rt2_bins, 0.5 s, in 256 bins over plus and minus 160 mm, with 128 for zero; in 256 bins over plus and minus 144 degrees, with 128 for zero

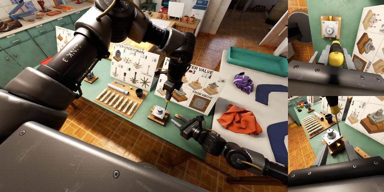R 448 -64 132, 55 72 -43, 79 -61 0, 46. L 529 12 230, 0 0 -100, 94 -33 0, 33. Base. Camera 121 24 706, 58 20 -79, 32 -95 0

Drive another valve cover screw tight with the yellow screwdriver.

0 128 128 128 128 128 128 147 129 126 128 128 128 76 254 128 128 128
